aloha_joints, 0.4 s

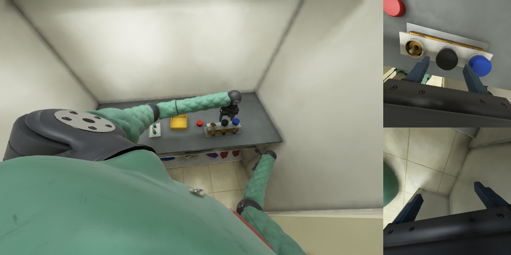R joints 17 -8 14 57 -12 -72 -80, 732 -232 577, 0 0 -100, 95 -30 0, 110. L joints 38 33 -53 99 48 -98 90, 730 154 949, 0 1 -100, 65 -76 0, 72. Torso joints 931. Base. Head 34 55. Camera 123 43 1679, 46 31 -83, 56 -83 0
[0.656, 0.573, -0.928, 1.736, 0.841, -1.703, 1.573, 0.65, 0.302, -0.139, 0.252, 0.989, -0.214, -1.249, -1.402, 1.00, 0.931, 0.000, 0.000, 0.000, 0.591, 0.967]

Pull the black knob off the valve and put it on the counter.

[0.629, 0.562, -0.941, 1.692, 0.810, -1.652, 1.552, 0.65, 0.303, -0.138, 0.253, 0.987, -0.213, -1.248, -1.402, 1.00, 0.931, 0.000, 0.000, 0.000, 0.590, 0.967]
